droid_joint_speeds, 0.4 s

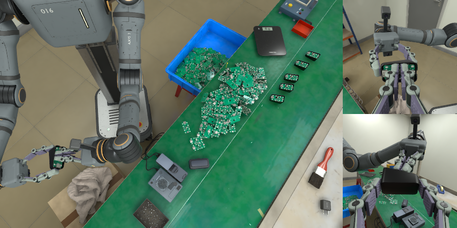R joints 38 13 62 109 -103 -83, 565 -97 413, -14 98 11, 99 13 9, 66. L joints 45 -9 76 66 -106 118, 562 -56 435, -14 -92 -37, -99 15 2, 2. Torso joints 809. Camera 763 239 1135, -37 7 -93, 17 99 1

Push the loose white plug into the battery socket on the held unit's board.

[0.01, 0.00, 0.00, -0.02, -0.01, 0.04, 0.47, 0.06, -0.03, -0.03, -0.12, -0.07, 0.06, 1.00, 0.000]
